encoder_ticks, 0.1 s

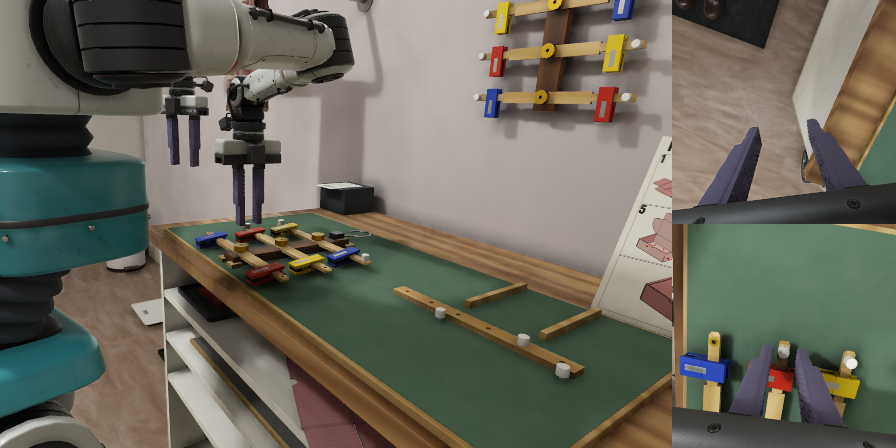R joints 95 -5 -104 70 -80 78 -1, 458 83 52, 0 0 -100, 97 -25 0, 27. L joints 93 57 -85 76 90 -98 -147, 523 412 140, 0 0 -100, 24 -97 0, 54. Torso joints 341. Base. Camera -180 -663 279, 76 61 -23, 63 -78 4
3133,1991,863,2850,1138,2937,2032,27,3106,2699,1084,2915,3071,936,378,54,341,0,0,2048

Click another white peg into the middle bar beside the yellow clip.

3169,2054,865,2932,1154,2939,2045,27,3105,2698,1083,2916,3070,938,379,54,343,0,0,2048
